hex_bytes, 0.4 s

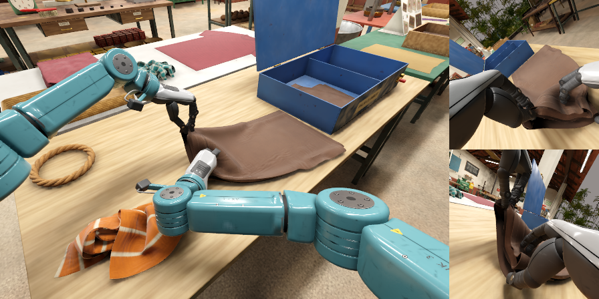R -61 443 412, -7 81 58, 52 -47 71, 54, tips 15 12 124, 21 81 126, 4 81 125. L -96 359 490, 17 98 -2, -85 14 -52, 0, tips 16 -36 125, 21 -49 125, 3 -47 122. Base. Head 0 42. Camera 481, 0 67 74, 100 0 0

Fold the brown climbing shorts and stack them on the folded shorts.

7C38B08518008008006ED800800800800800800800800800800800800800800800FFF800800800800800800800800800800800800800800
